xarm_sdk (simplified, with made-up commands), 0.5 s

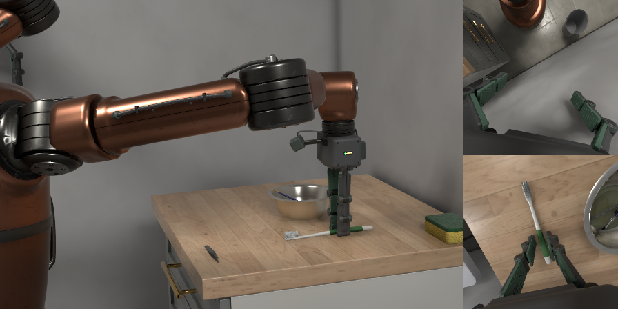R 559 -546 23, 0 0 -100, 71 71 0, 26. L 516 349 275, 0 0 -100, 0 100 0, 138. Camera -804 -1121 480, 84 50 -21, 51 -86 -4
right.set_servo_cartesian([559.3, -545.6, 23.0, -179.9, 0.3, 135.1])
right.set_gripper_position(159)
left.set_servo_cartesian([516.2, 348.6, 275.3, 179.9, -0.1, -180.0])
left.set_gripper_position(850)

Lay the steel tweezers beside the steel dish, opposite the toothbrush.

right.set_servo_cartesian([534.4, -522.2, 74.8, -179.9, -3.4, 145.9])
right.set_gripper_position(257)
